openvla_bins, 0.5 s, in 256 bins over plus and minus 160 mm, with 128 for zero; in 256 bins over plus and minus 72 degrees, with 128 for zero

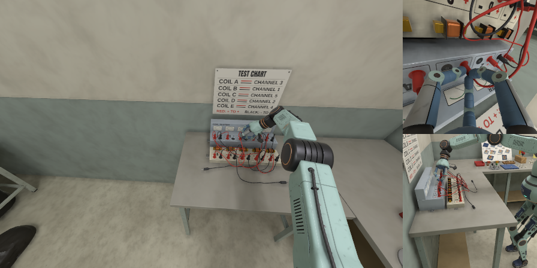R 267 9 874, -54 42 73, -73 -66 -16, 6, tips 0 -16 147, 7 2 141, -8 2 141. Base. Camera 691, 0 -75 -66

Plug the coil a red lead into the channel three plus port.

127 125 126 128 128 128 12 128 132 126 143 136 139 114 136 139 128 128 128
